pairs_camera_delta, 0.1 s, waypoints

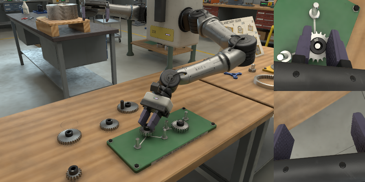R -188 -336 1032, 4 100 -3, -96 3 -27, 94. L 34 110 762, -47 82 -31, -80 -25 54, 26. Base. Camera 493, -1 -90 -43

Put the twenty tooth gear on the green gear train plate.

R: position x=+0 y=+0 z=+0 | L: position x=+0 y=+7 z=+3 rotation rx=-0.1 ry=+0.0 rz=+0.0 grip=-12
